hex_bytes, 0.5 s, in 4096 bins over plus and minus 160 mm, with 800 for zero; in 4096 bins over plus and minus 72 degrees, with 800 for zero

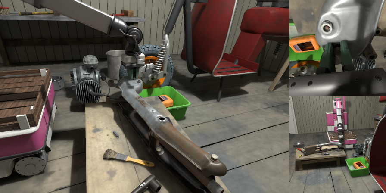R -44 295 755, 0 100 1, -87 0 -49, 15. Camera 666, 2 47 88, 100 -4 0

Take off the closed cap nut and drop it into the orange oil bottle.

8007FF7F47F77FC21DFF8
